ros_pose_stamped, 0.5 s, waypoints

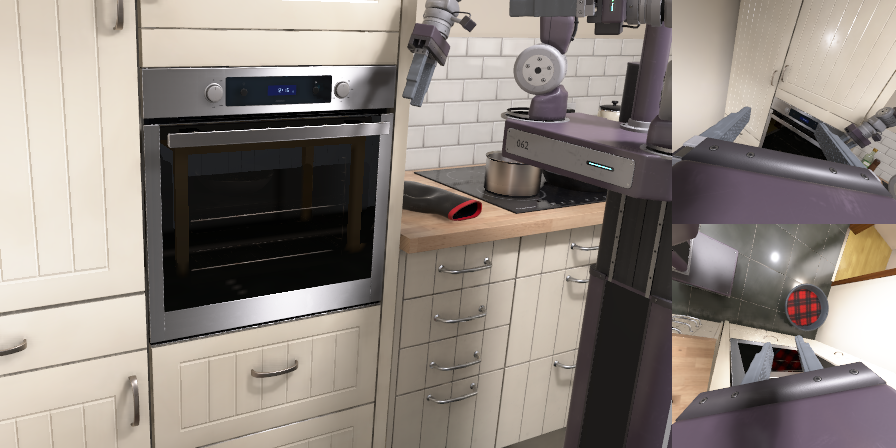R 301 -311 1284, 40 16 -90, 77 47 42, 39. L 415 134 1491, 54 -84 -7, -83 -55 9, 110. Camera 1250 1030 1503, -48 -83 -30, -87 49 4
right_pose: {position: {x: 0.3009, y: -0.3110, z: 1.2839}, orientation: {x: 0.486, y: 0.846, z: 0.172, w: 0.138}}
right_gripper: {position: 0.0391}
left_pose: {position: {x: 0.4148, y: 0.1337, z: 1.4909}, orientation: {x: 0.658, y: -0.320, z: 0.584, w: 0.352}}
left_gripper: {position: 0.1100}

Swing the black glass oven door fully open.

right_pose: {position: {x: 0.3359, y: -0.3379, z: 1.2696}, orientation: {x: 0.276, y: 0.952, z: -0.025, w: 0.131}}
left_pose: {position: {x: 0.4149, y: 0.1338, z: 1.4908}, orientation: {x: 0.658, y: -0.320, z: 0.584, w: 0.352}}
